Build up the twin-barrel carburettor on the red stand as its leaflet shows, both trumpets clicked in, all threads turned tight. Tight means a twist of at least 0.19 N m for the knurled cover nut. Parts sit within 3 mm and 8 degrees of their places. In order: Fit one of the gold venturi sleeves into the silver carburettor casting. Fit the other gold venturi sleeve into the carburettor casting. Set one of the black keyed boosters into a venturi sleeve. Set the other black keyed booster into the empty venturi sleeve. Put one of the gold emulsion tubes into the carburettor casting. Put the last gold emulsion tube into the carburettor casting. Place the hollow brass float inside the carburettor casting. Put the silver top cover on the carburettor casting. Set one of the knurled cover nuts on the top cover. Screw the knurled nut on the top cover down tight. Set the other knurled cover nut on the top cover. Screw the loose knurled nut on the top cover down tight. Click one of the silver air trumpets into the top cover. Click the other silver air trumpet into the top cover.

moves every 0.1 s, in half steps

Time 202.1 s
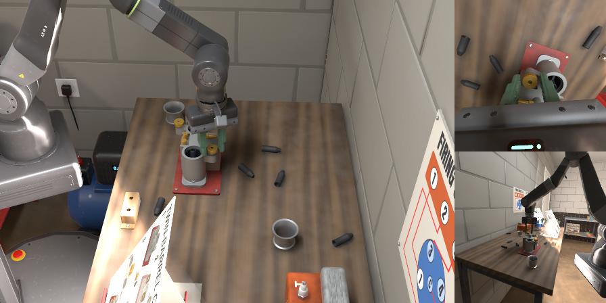C541 R488727511500600500410500457033e423606534

R498500502500388500500
R498498502500388500500
R500498502500396500467
R498498500500434500500
hold
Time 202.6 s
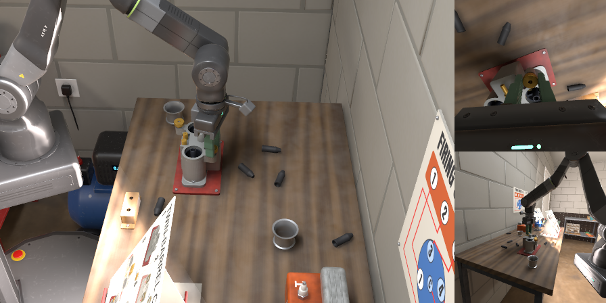C541 R488727511500600500470500405025e423606534

hold
R496498499500510500500
R496498499500548500500
R496498499500588500500
R496498499500606500500
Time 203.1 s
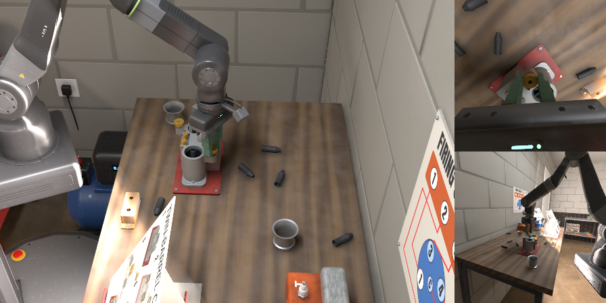C541 R488727511500600500432500426025e423606534

R496498499500612500500
R496498499500614500500
R496498499500614500500
R498498500500612500500
R498498500500612500500
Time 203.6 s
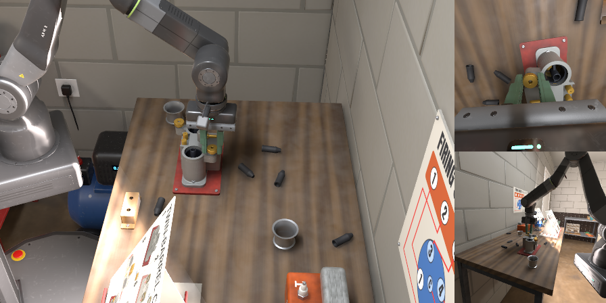C541 R488727511500600500401500511025e423606533

R498498500500614500500
R498498500498614500500
R498498500498612500500
R498498500500612500500
R498498500500612500500
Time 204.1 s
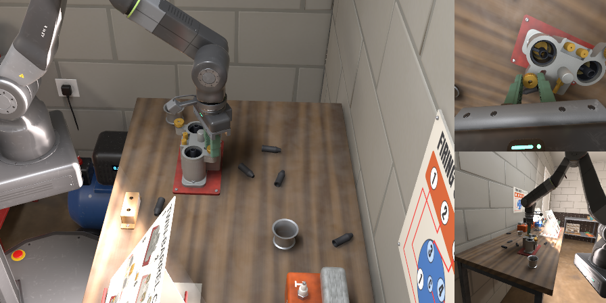C541 R488727511500600500470500595024e423606533

R498498500498612500500
R498498500498612500500
R498498500500612500500
R498498498500612500500
R498498498498612500500
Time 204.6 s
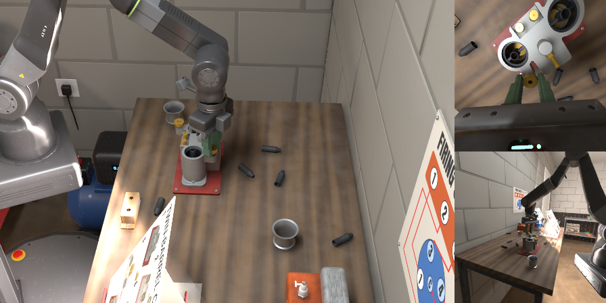C541 R488727511500600500559500580024e423606533

R498498498498614500500
R498498498498614500500
R498498498498612500500
R498498498500612500500
R498498498500612500500
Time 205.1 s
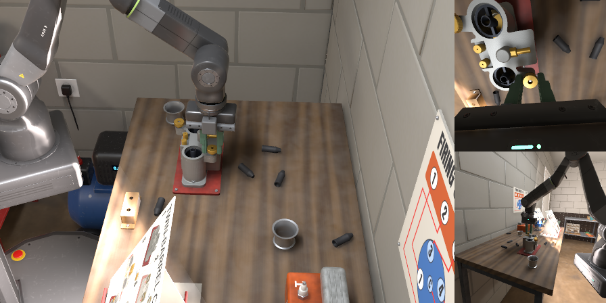C541 R488727511500600501597500478024e423606533

R496498497498612500500
R496498497498612502500
R496498497500612502500
R496498497500612500500
R496498497500604500510
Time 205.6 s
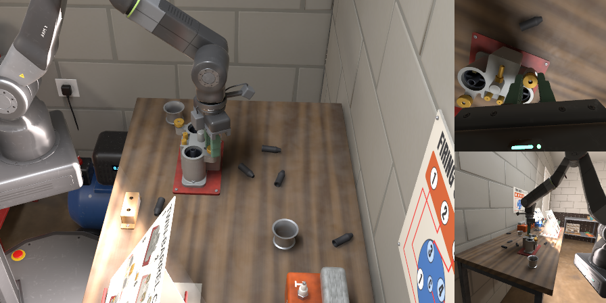C541 R488727511500600500530500405024e423606534

R496498499500566500509
R496498499500524500500
hold
hold
hold
hold
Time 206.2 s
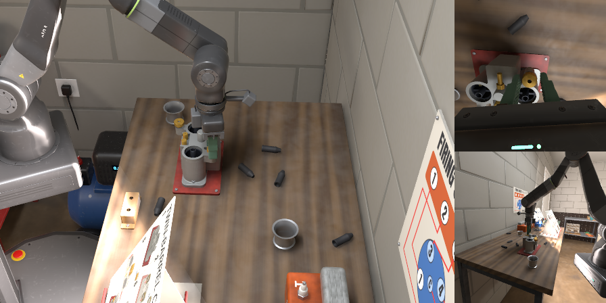C541 R488727511500600500511500401033e423606533

hold
R498498500500454500500
R498498500500408500500
R498500502500390500500
R498500502500388500500
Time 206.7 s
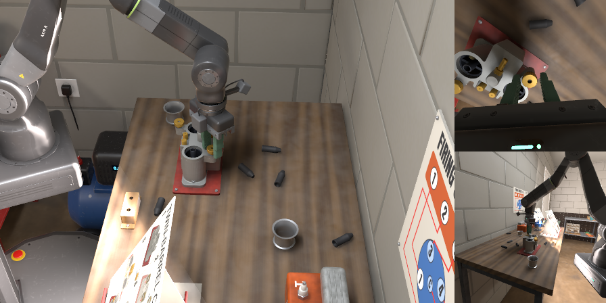C541 R488727511500600500569500427033e423606533

R498498502500388500500
R498498500500388500500
R498498500500386500500
R496498499500388500500
R496498501500388500500
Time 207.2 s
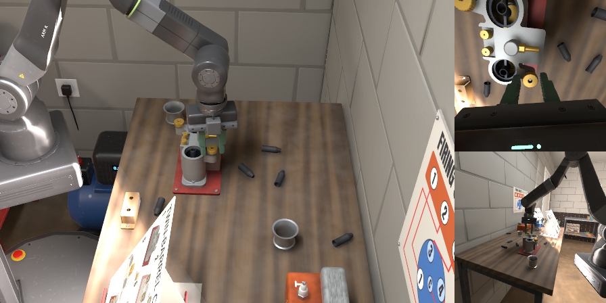C541 R488727511500600500597500523033e423606533

R498498502500388500500
R498498502500388500500
R498498500500388500500
R498498500500388500500
R498498502500388500500
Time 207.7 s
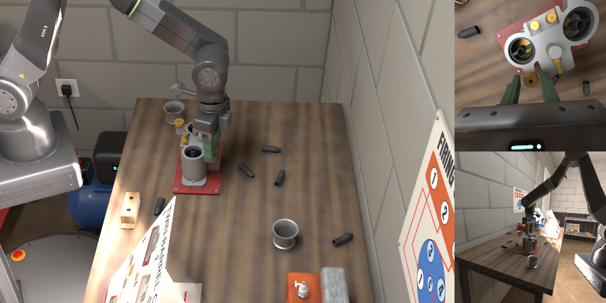C541 R488727511500600500528500596033e423606533

R498500502500388500500
R498500502500388500500
R498498500500388500500
R498498500500388500500
R498498500500388500500
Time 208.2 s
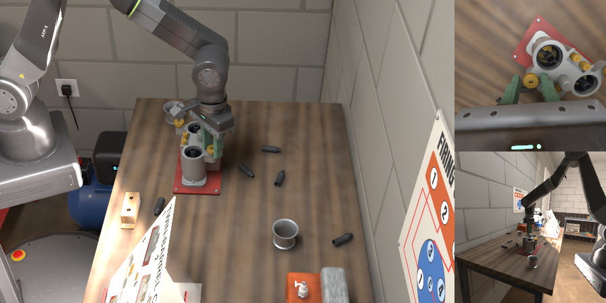C541 R488727511500600500431500573033e423606533

R498498502500388500500
R496498501500388500500
R496498501500386500500
R498498500500386500500
R498498500500388500500
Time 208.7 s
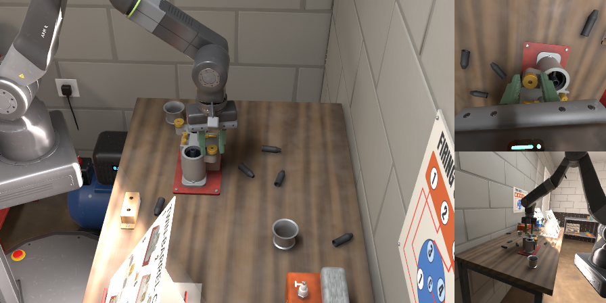C541 R488727511500600500403500476033e423606533

R498498502500388500500
R498498502500388498500
R498498502500388498500
R498498500500396500467
R498498500500436500500
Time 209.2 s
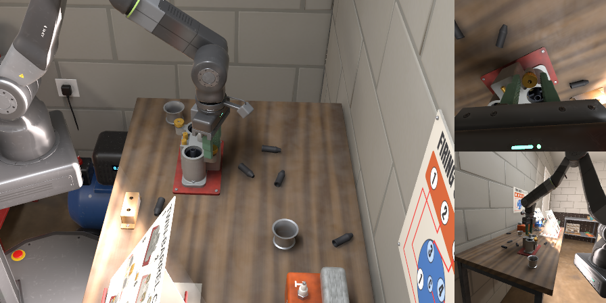C541 R488727511500600500466500406033e423606534

R498500500500478500500
hold
R496498499500510500500
R496498499500548500500
R496498499500586500500
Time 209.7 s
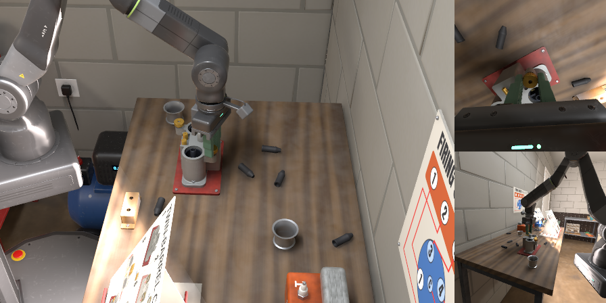C541 R488727511500600500448500414025e423606534

R496498499500606500500
R496498499500612500500
R496498499500614500500
R498498500500614500500
R498498500500614500500
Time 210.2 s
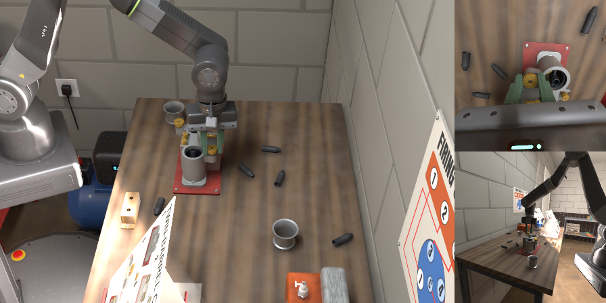C541 R488727511500600500400500501025e423606533

R498498500500614500500
R498498500500614500500
R498498500500612500500
R498498500500612500500
R498498500500612500500
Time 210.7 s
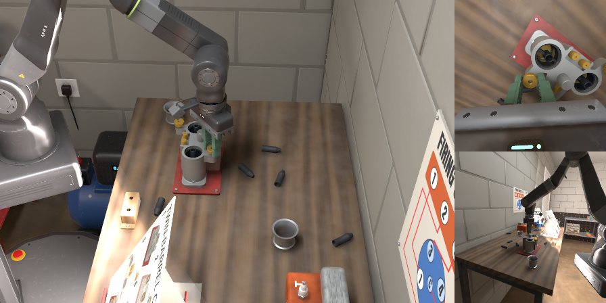C541 R488727511500600500451500587025e423606533

R498498500500612500500
R498498500500612500500
R498498500500612500500
R498498500500612500500
R498498498500614500500
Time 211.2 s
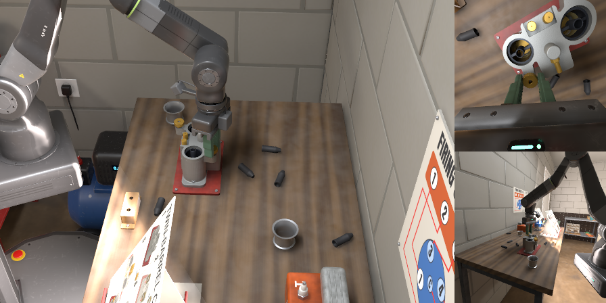C541 R488727511500600500541500591025e423606534

R498498498500614500500
R498498498500612500500
R498498498500612500500
R498498498500612500500
R498498498500612500500
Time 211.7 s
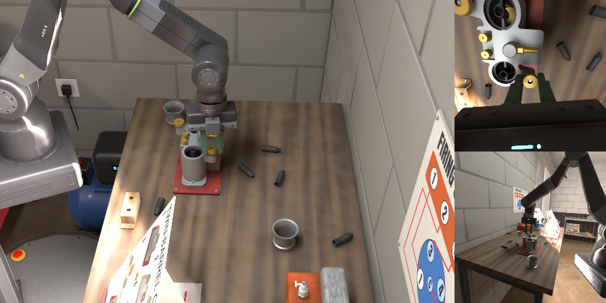C541 R488727511500600500600500499025e423606533

R498498498500612500500
R498498498500612500500
R496498497500612500500
R496498497500612500500
R496498497500612500500
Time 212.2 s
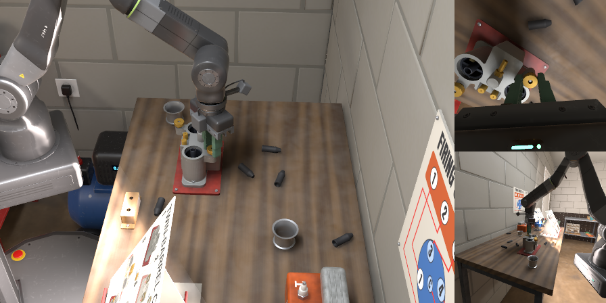C541 R488727511500600500549500413025e423606533

R496498499500606500510
R496498499500566500508
R496498499500524500500
hold
hold
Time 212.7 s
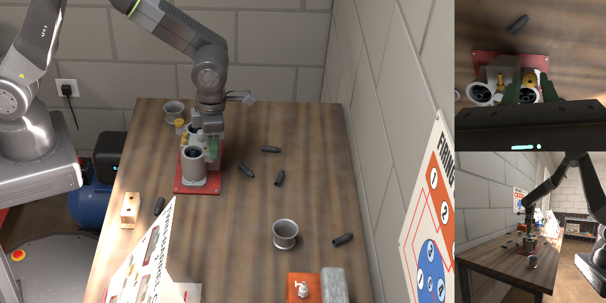C541 R488727511500600500511500401033e423606533

hold
hold
hold
R498498500500454500500
R498498500500406500500
R498500502500388500500
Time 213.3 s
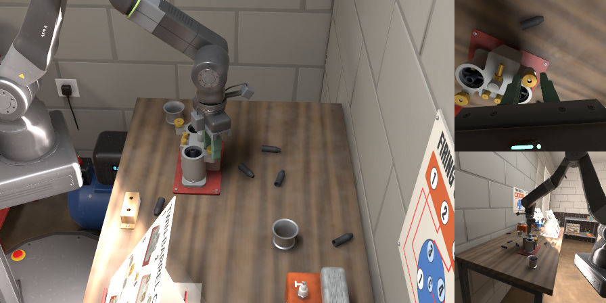C541 R488727511500600500544500410033e423606533

R498500502500388500500
R498498502500388500500
R498498500500388500500
R498498500500388500500
R498498500500388500500
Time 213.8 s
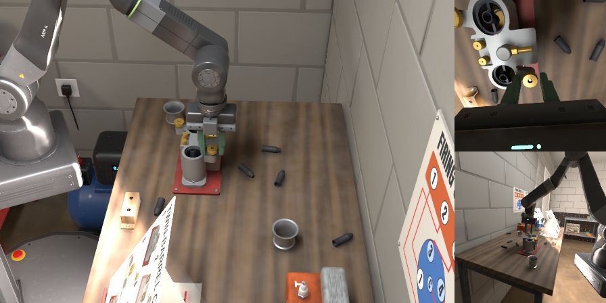C541 R488727511500600500600500503033e423606533

R498498502500388500500
R498498502500388500500
R498498502500388500500
R498498500500388500500
R496498499500388500500
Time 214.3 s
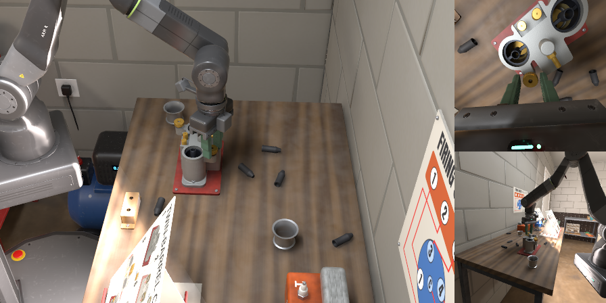C541 R488727511500600500548500588033e423606533

R496498501500388500500
R498498502500388500500
R498500502500388500500
R498500500500388500500
R498498500500388500500
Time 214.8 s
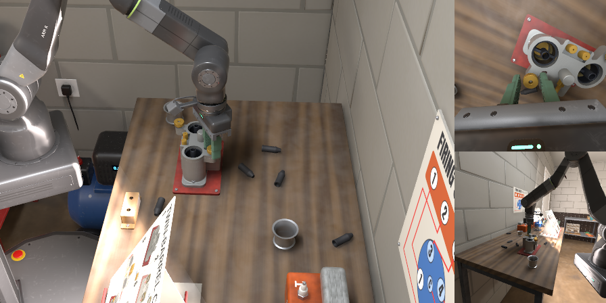C541 R488727511500600500448500585033e423606533

R498498502500388500500
R498498502500388500500
R498498502500388500500
R498498500500388500500
R498498500500388500500
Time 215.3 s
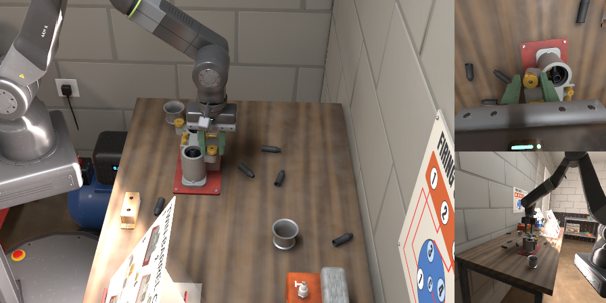C541 R488727511500600500400500497033e423606533

R498498500500388498500
R496498501500388498500
R496498501500388500500
R498498502500386500500
R500500500500394500467
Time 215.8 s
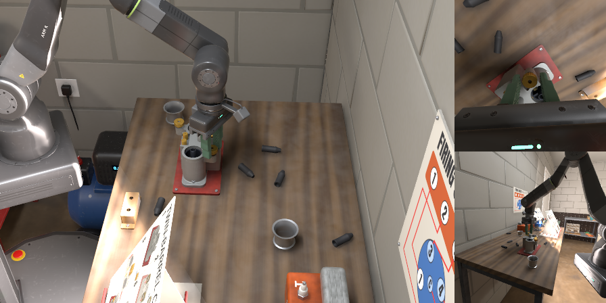C541 R488727511500600500452500412033e423606533

R498500500500436500500
hold
hold
R498498502500510500500
R496498499500546500500
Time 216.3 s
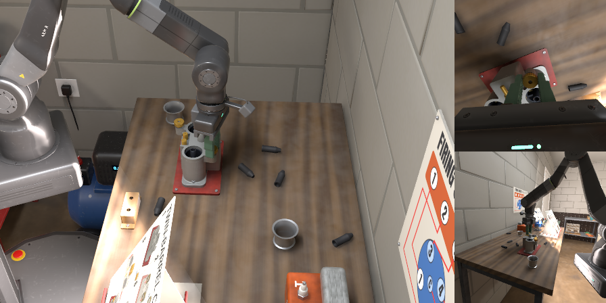C541 R488727511500600500463500407025e423606533

R496498499500586500500
R496498499498606500500
R496498499498612500500
R496498499500612500500
R496498499500612500500
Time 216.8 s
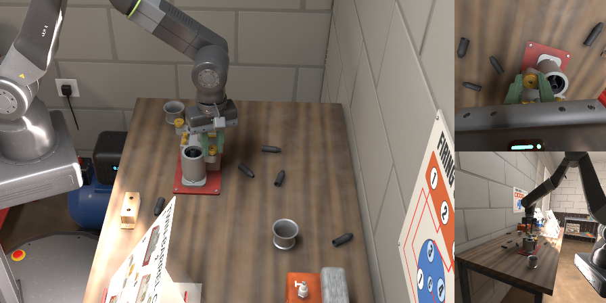C541 R488727511500600500402500480025e423606533

R498498500500612500500
R498498500500612500500
R498498500500614500500
R498498500500614500500
R498498500500612500500
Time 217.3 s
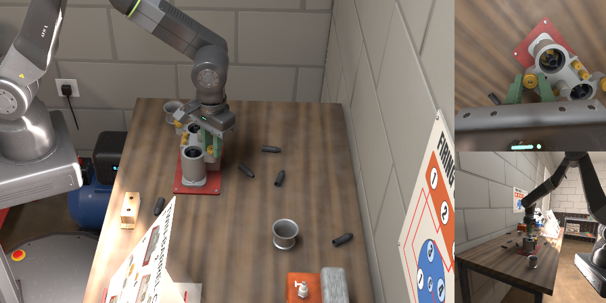C541 R488727511500600500434500575025e423606533

R498498500500612500500
R498498500500612500500
R498498500500612500500
R498498500500612500500
R498498500500612500500
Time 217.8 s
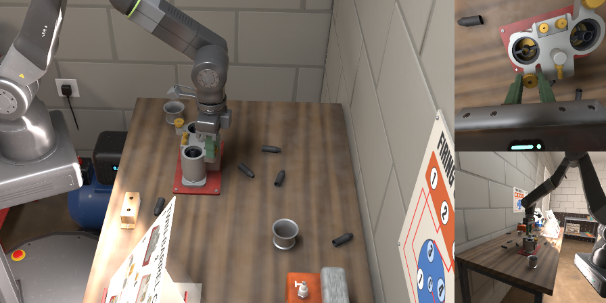C541 R488727511500600500532500595025e423606534

R498498498500612500500
R498498498500612500500
R498498498500612500500
R498498498500612500500
R498498498500612500500
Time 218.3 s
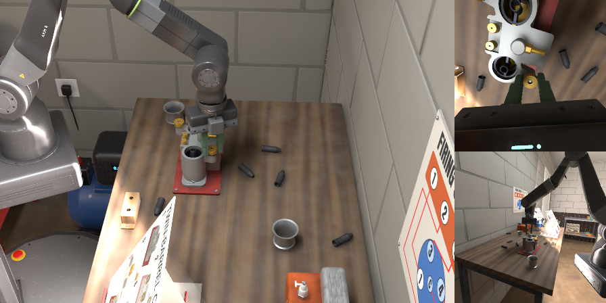C541 R488727511500600500598500520025e423606534

R498498498500614500500
R498498498500614500500
R498498498500612500500
R496498497500612500500
R496498497500612500500
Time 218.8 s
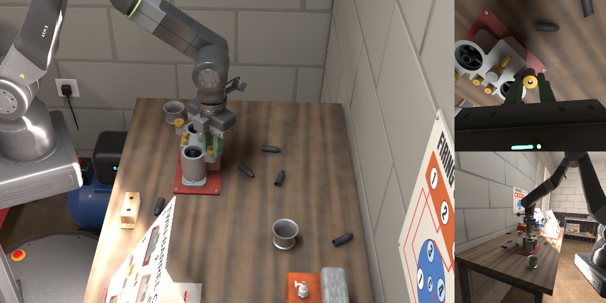C541 R488727511500600500566500425025e423606534

R496498497500612500500
R496498497500604500510
R496498499500566500508
R496498499500526500500
hold
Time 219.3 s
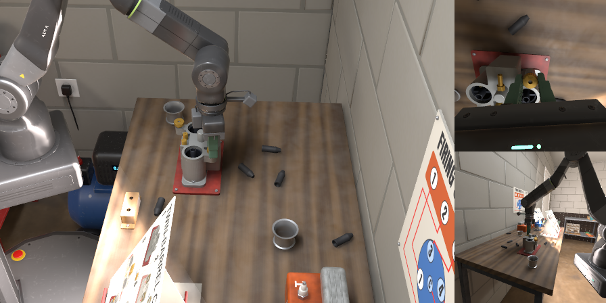C541 R488727511500600500510500401034e423606533

hold
R498498500
hold
hold
R498498502500452500500
R498498502500406500500
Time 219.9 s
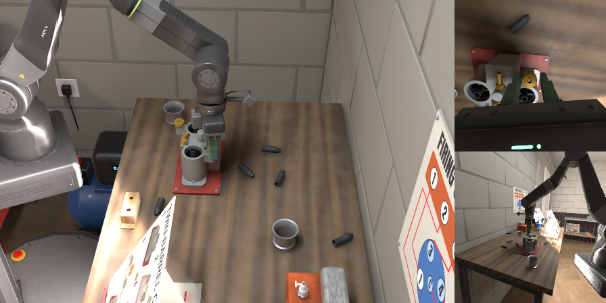C541 R488727511500600500524500403033e423606533

R498498502500388500500
R498498502500388500500
R498498500500388498500
R498498500500388498500
R498498500500388500500
